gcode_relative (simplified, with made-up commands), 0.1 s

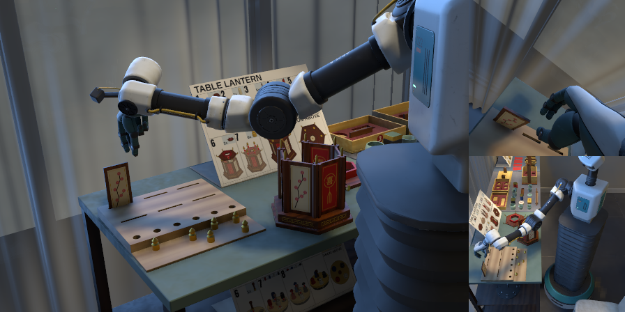R 634 -456 167, -1 0 -100, 49 -87 0, 21, tips 15 29 124, 24 64 125, 7 64 126, -10 40 66, -21 39 60. Base. Camera 330 790 611, 4 -93 -36, -100 -2 -5

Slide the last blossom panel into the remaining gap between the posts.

M100 (base) 6.5 -2.0 1.2
